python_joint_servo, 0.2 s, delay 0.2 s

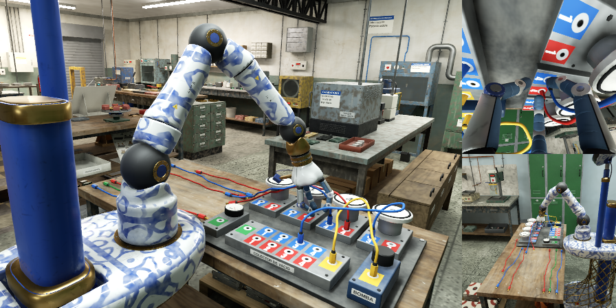R joints -4 29 -32 115 11 22 -19, 492 -228 954, 20 -29 -94, 95 -19 26, 30, tips 0 -23 146, 20 11 147, -20 12 146. Torso joints 570. Base. Camera -371 -610 1363, 74 62 -26, 64 -76 3
arm.servo_j([-0.063, 0.514, -0.552, 2.007, 0.198, 0.384, -0.330])
arm.gripper.move(0.030)
arm.move_thumb(0.000, -0.023, 0.146)
arm.move_index(0.020, 0.011, 0.147)
arm.move_middle(-0.020, 0.012, 0.146)
torso.move(0.570)
base.move(0.000, 0.000, 0.000)

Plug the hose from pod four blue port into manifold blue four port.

arm.servo_j([-0.093, 0.512, -0.572, 2.024, 0.184, 0.370, -0.309])
arm.gripper.move(0.029)
arm.move_index(0.019, 0.011, 0.147)
arm.move_middle(-0.020, 0.011, 0.146)
